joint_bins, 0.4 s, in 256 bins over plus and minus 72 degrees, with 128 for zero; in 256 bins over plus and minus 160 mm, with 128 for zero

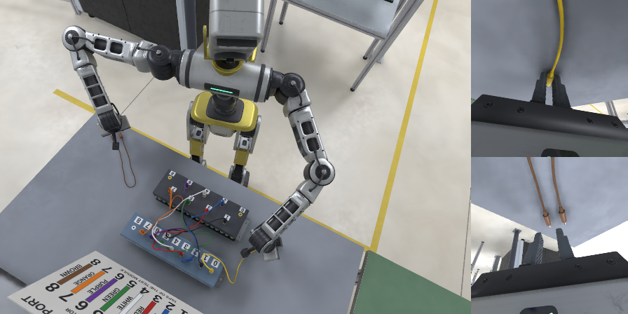R joints 80 97 -112 132 -111 91 2, 172 -423 59, -33 -25 -91, 60 -80 0, 25. L joints 70 33 -91 68 -115 94 -33, 500 307 15, -14 40 -91, -94 -33 0, 12. Torso joints 474. Base. Camera 717 92 1102, -46 0 -89, -19 98 9

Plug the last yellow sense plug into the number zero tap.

128 128 128 128 128 128 128 59 135 132 130 137 131 136 129 1 128 128 128 128
